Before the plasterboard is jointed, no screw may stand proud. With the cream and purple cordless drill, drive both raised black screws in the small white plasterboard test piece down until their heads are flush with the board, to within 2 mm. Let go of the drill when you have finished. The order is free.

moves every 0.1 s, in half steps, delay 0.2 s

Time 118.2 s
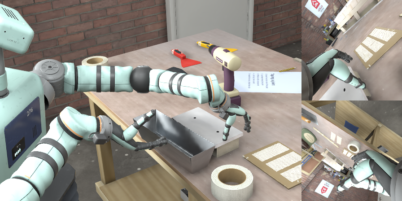C527 R496634474593473523522595523081t513491604i518587605m503587605e418634397 L554684541500600500413500451075t513504605i517417606m503417605e482652585

hold
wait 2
L498496504
hold
hold
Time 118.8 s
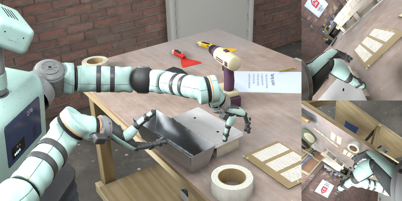C527 R496634474593473523522595523081t513491604i518587605m503587605e418634397 L554684541500600500413500451075t513504605i517417606m503417605e482652584

L497498502
hold
L497500502
L497516502
L497532502
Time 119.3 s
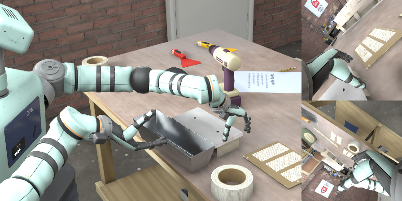C527 R496634474593473523522595523081t513491604i518587605m503587605e418634397 L554684541500600500413500451075t513504605i517417606m503417605e482652585

L492542506
L491540511
L489526515
L486512518
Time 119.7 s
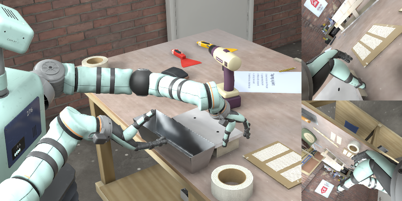C527 R496634474593473523522595523081t513491604i518587605m503587605e418634397 L553692542500600500413500451075t513504605i517417606m503417605e481657587

L484504519
L484496522500502500500
L479496530
L475496537
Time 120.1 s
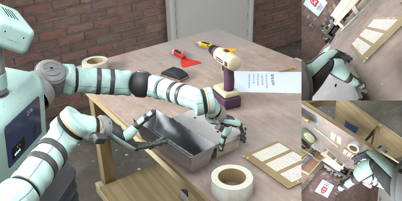C527 R496634474593473523522595523081t513491604i518587605m503587605e418634397 L551695545501600499413500451075t513504605i517417606m504417605e480658591

L471496543t499494501i500503501m499502500
L474496546500500500500t499489501i500507501m499504500e485494545
L477496546500502500500t499486501i500508501m499505500
L478498545
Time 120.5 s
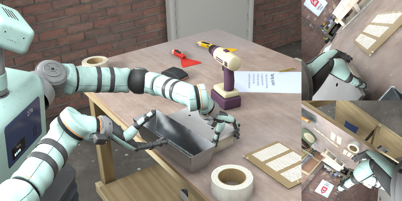C527 R496634474593473524522595523081t513491604i518587605m503587605e418634397 L547695552501600499412500452074t515504605i517417606m504417605e477659600

L478498545t497496500i500501500m499502500
L480498544t497503499i500498499m499500500
L482498537500502500500t497506499i500496499m500498500
L488498528t497507499i500496499m500498500
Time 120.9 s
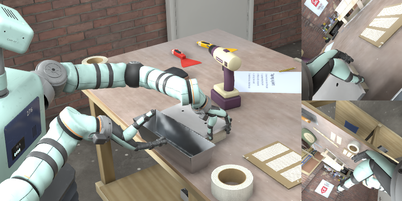C527 R496634474593473524522595523081t513491604i518587605m503587605e418634397 L542695562501600499412501452057t516492606i517425607m504421605e473657610

L493496515t497506500i500496500m500498500
Lt496505500i500497500
Lm500499500
Lt497502499m500499500
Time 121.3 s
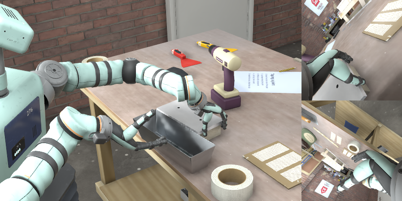C527 R496634474593473523522595523081t513491604i518587605m503587605e418634397 L540695568501600500412501453066t516499605i518420606m504419605e470657615

Lt497504499i500498499m500498500
L496496501
L489496505500504500500t497504499
L481498511500508500500t497503499i500499500
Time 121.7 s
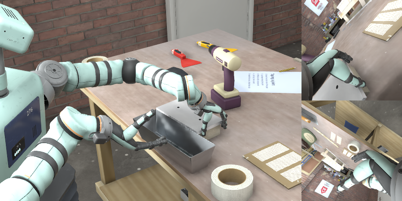C527 R496634474593473523522595523081t513491604i518587605m503587605e418634397 L540695568501600500412501453071t514502605i518419606m504418605e470657615

L468496520500514500500
L458496530500520500500
L457496540500520500500t495502499
L458496545500520500500
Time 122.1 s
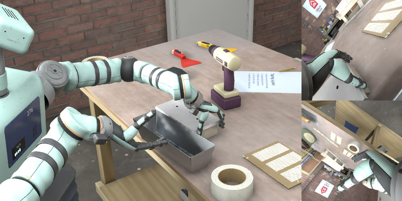C527 R496634474593473523522595523081t513491604i518587605m503587605e418634397 L536695570501600500409501458075t515505605i518417605m504417605e467656620

L462498550501518502500t494501499
L468498552500516503500t494500499
L474496553498514501500t494499499
L476496556500510500500
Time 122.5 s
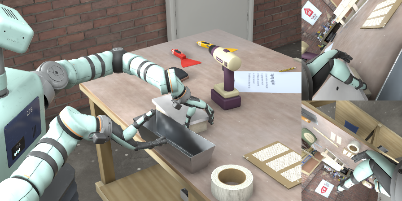C527 R496634474593473524522595523081t513491604i518587605m503587605e418634397 L527695579501600500404501471077t514507604i518417605m504417605e457651632

L480496558500506500500t495499500
L483496562500506500500t495499500
L485496562t495498500
L489496560501500502500t495498500
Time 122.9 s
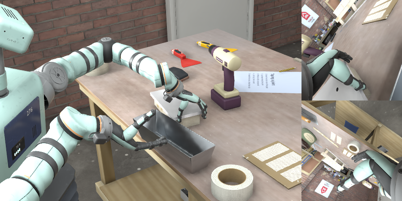C527 R496634474593473524522595523081t513491604i518587605m503587605e418634397 L522695592501600499402500479077t513506604i518417605m504417605e444641641

L491496560501498502500
L491498560500496500500t495499500
L493498562500492500500
L493496562502488499500
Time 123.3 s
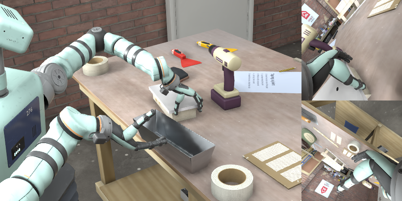C527 R496634474593473524522595523081t513491604i518587605m503587605e418634397 L520695604500600499402500479075t512505604i518417605m504417605e439634644

L493496562502486499500t496498501
L493496559500486500500m499500500
L494496546500488500500t498498500
L495496531502492499500
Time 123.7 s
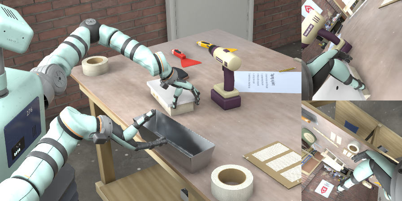C527 R496634474593473523522595523081t513491604i518587605m503587605e418634397 L519695618500600499405500469076t511505605i518417605m504416605e433624644

L494496516t499499500
L496496508500498500500t499500500m498501500
Lt500501500
hold
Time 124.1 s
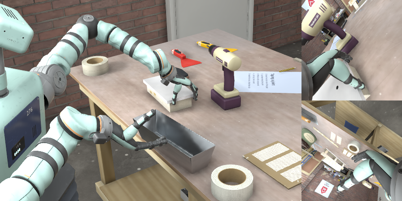C527 R496634474593473523522595523081t513491604i518587605m503587605e418634397 L518695624501600499406500465074t511503605i518417605m504416605e432622644

Lt501500500
Lt502501500
Lm499501500
L498496497t501504499i500497500m499498500
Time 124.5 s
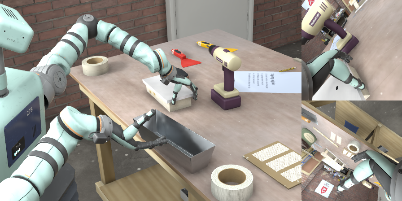C527 R496634474593473524522595523081t513491604i518587605m503587605e418634397 L518695624500600499407500464075t511504605i518417605m503416605e432622644

L500490490t501506499i500494499m500494500
L503478480m500493500
L503454476m501496500
L499432471
L495414462
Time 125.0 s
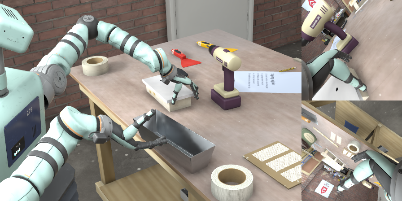C527 R496634474593473523522595523081t513491604i518587605m503587605e418634397 L519693622500600499407500464080t513509604i518412604m502412605e433623644

L493402456
L492398454
L491400457
L492408461
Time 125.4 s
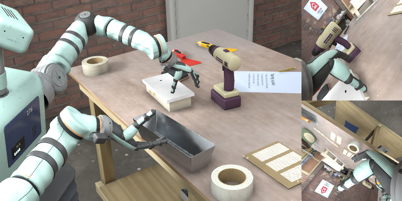C527 R496634474593473523522595523081t513491604i518587605m503587605e418634397 L519675614501600499407500464080t513510603i518411604m503410605e432619642

L492416469
L494436477
L495458486
L495478493
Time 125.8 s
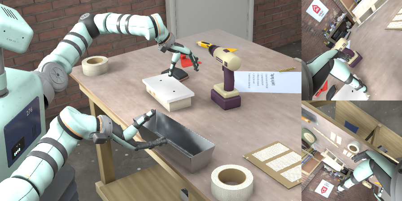C527 R496634474593473523522595523081t513491604i518587605m503587605e418634397 L518655606501600499407500464080t513510603i518411604m503410605e435622642

hold
hold
hold
hold
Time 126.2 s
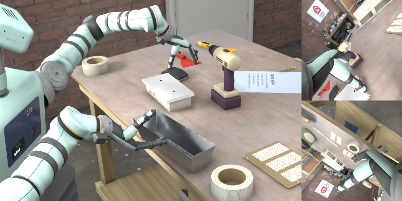C527 R496634474593473523522595523081t513491604i518587605m503587605e418634397 L518650604500600499407500465080t513510603i518411604m503410605e438624642

hold
L498498497
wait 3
L494502482498496501500t500490501i500505501m500506500
L494510460500494503500t500485501i500511501m500511500
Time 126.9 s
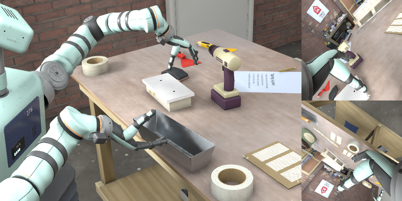C527 R496634474593473523522595523081t513491604i518587605m503587605e418634397 L518650604500600499406500465080t513510603i518411604m503410605e438624641

L496518439498490504500t500485501i500511501m500512500
L495526425496488505500t500488500i500512500m500512500
L493532419498488504500t500495500i500511500m500512500
L493536419498486504500t500495500i500504500m500505500
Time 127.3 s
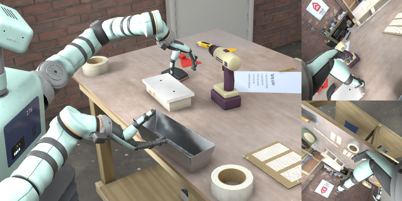C527 R496634474593473523522595523081t513491604i518587605m503587605e418634397 L517653596498600498408498460065t513498605i518421606m503420605e446629639

L493540421496486505500i500504500m500505500
L491544425496486505500t500491500i500503500m500501500
L493548429495486506500t500499500i500501500m500502500
L495550435495488506500t500494500i500504500m500503500
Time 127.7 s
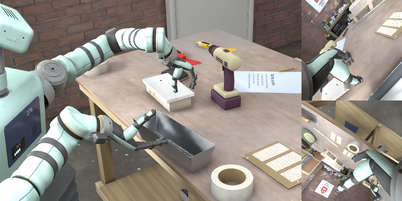C527 R496634474593473523522595523081t513491604i518587605m503587605e418634397 L516662578495600496413494451049t513491605i518429606m503429605e459634630

L494542450498490504500t500503500i501500500m500501500
L494528467500492503500i500500499
L496512483i500499500
hold
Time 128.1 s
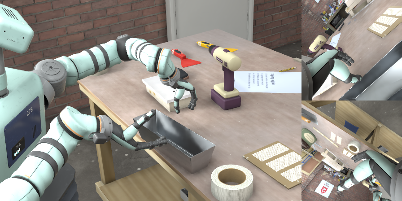C527 R496634474593473523522595523081t513491604i518587605m503587605e418634397 L516673564491599493419489443041t513486605i518433606m503432605e468637621

hold
hold
hold
hold
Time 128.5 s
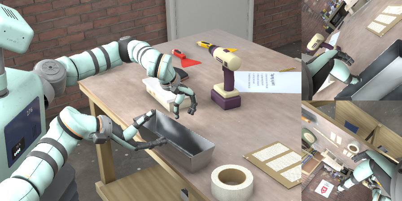C527 R496634474593473523522595523081t513491604i518587605m503587605e418634397 L515675562491599493420488442045t513490605i518431606m503431605e469638619

L496518498t500495500i500505500m500505500
L493540497t500490499i500506499m500503499e502536499
L492548496t500498500i500502500m500502500
L492548496t500495499i500504499m500502499
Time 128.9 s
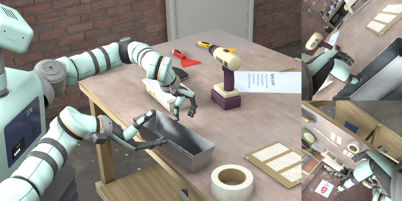C527 R496634474593473523522595523081t513491604i518587605m503587605e418634397 L515678561491599493420488442042t513488605i518434606m503433605e469639619

L493540497t500502500i500500501m500502500
L495528496t500501500i500501500
L496514498i500499500
hold
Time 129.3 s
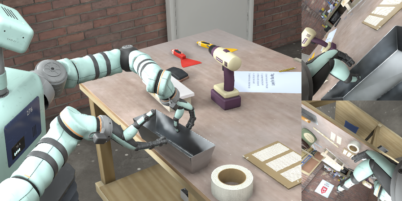C527 R496634474593473523522595523081t513491604i518587605m503587605e418634397 L514688561490599493420488442034t513484604i518437605m503436605e469646619

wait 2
Lt500495500i500504500m500504500
hold
Li500504500m500504500
Lt500496500i500504500m500504500
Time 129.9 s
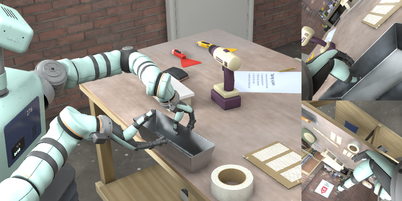C527 R496634474593473523522595523081t513491604i518587605m503587605e418634397 L514690561491599493420488442035t513484604i518437605m503437605e469647619

Lt500496500i500504500m500504500
Li500504500m500504500
Lt500496500i500504500m500504500
Lt500496500i500504500m500504500
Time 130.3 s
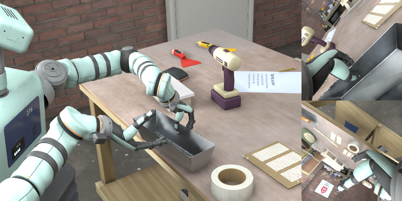C527 R496634474593473523522595523081t513491604i518587605m503587605e418634397 L514689561491599493420488442024t513479604i518442605m503443605e469647619

Li500504500m500504500
Lt500496500i500504500m500504500
Lt500496500i500504500m500504500
Lt499496500i500505500m500504500
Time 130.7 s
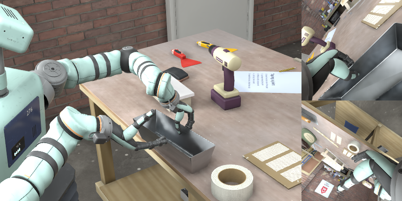C527 R496634474593473523522595523081t513491604i518587605m503587605e418634397 L514689561491599493420488442015t513475604i518447605m503447605e469647619

Lt499496500i500505500m500504500
Lt500496500i500505500m500504500
Lt500496500i500505500m500504500
Lt500495500i500505500m500505500
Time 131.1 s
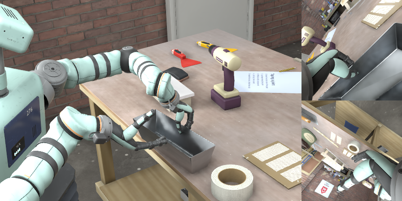C527 R496634474593473523522595523081t513491604i518587605m503587605e418634397 L514689561491599493420488442006t513470604i518452605m504452605e469647619

Lt500495500i500500499m500499500
Lt500496498i500504498m500501499
Lt501488495i499509496m500504498
Lt502482491i499514494m500507496
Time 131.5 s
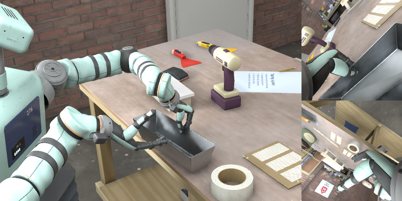C527 R496634474593473523522595523081t513491604i518587605m503587605e418634397 L514689561491599493420488442000t513467605i518455606m503455606e469647619

Lt502482492i499514494
L501496502t502482492i498514494m501507497
L505496504
L512496506
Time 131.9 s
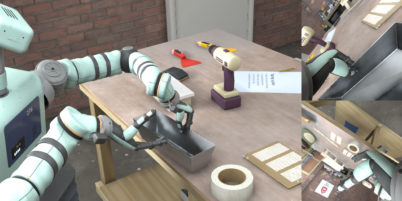C527 R496634474593473523522595523081t513491604i518587605m503587605e418634397 L514690561490599493420488442000t513466604i521456605m503455605e469648619

L523496511
L529496513
L529496513
L523496511
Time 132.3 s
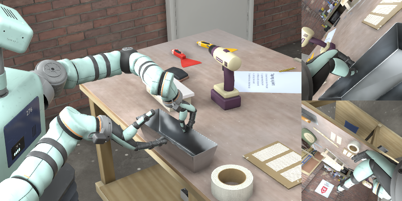C527 R496634474593473523522595523081t513491604i518587605m503587605e418634397 L517690562490599493420488442000t513466604i519456605m504455605e469648619

L516496508
L509496506
hold
hold
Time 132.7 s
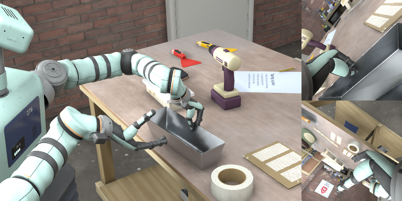C527 R496634474593473523522595523081t513491604i518587605m503587605e418634397 L523690565490599493420488442000t513466604i519456605m504455605e469650619

hold
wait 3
L496494498
hold
hold
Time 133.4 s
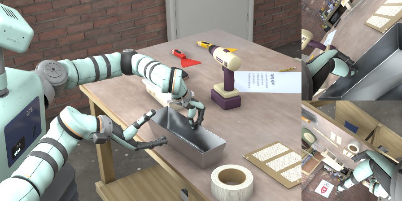C527 R496634474593473523522595523081t513491604i518587605m503587605e418634397 L524690565491599493420488442000t513466604i519456605m504455605e469650619

hold
Lt501490496i498507497m500503498
Lt501500500i500501500m500501500
Lt500501500i500499500m500499500
Lt500502500i501498500m500498500
Lt500502500m500498500
Lt500502500i500498500m500497500
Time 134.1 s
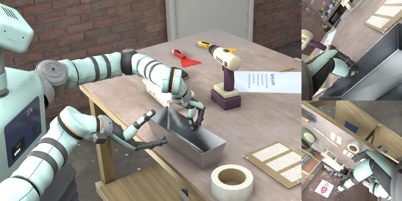C527 R496634474593473523522595523081t513491604i518587605m503587605e418634397 L524689565491599493420488442001t513468604i519455606m504454606e469650618

Lt500508500i500491500m500492500
Lt500513500i499486500m500487500
Lt500518500i499482500m500483500
Lt500519500i499481500m500483500
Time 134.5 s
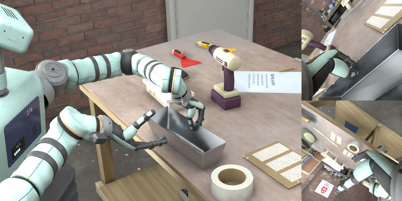C527 R496634474593473523522595523081t513491604i518587605m503587605e418634397 L523689565491599493420488442007t513471604i519452606m504450606e469649618

Lt500520500i499481500m500482500
Lt500520500i499482500m500481500
Lt500519499i500482499m500481500
Li500487498m500486499
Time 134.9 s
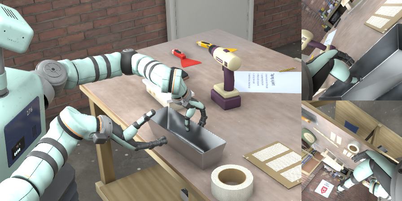C527 R496634474593473523522595523081t513491604i518587605m503587605e418634397 L523689565491599493420488442049t513491605i518429606m504430606e469649618

hold
hold
hold
hold
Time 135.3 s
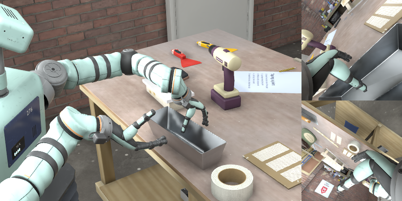C527 R496634474593473523522595523081t513491604i518587605m503587605e418634397 L523689565491599493420488442080t513509604i518411604m504411605e469649618

L497494500
L497492500
L498484501
L500470503
L502450503
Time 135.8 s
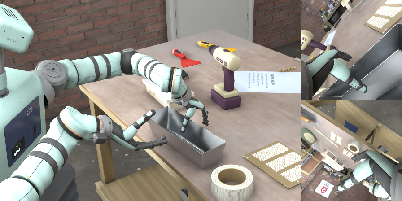C527 R496634474593473523522595523081t513491604i518587605m503587605e418634397 L523689565491599493420488442080t513510603i518410604m504411605e469649618

L505426504e505470497
L506408505e505460494
L507400507e506454491
L507400507
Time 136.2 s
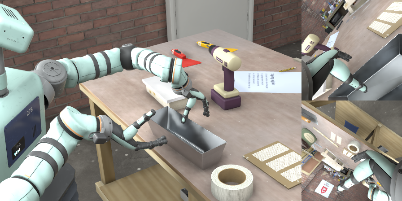C527 R496634474593473523522595523081t513491604i518587605m503587605e418634397 L525678566491599493420488442080t513510603i518410604m504411605e470644618

L506404505
L505418504
L502438503
L500460503e498472494
